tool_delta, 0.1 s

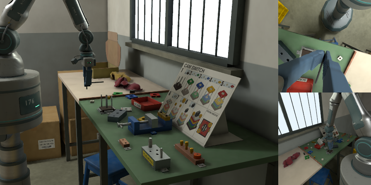R -270 373 1593, 0 100 0, -37 0 93, 4. Base. Camera 509, 0 25 97, 100 -1 0

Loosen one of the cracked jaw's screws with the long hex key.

R499499500500500500496 B553488501
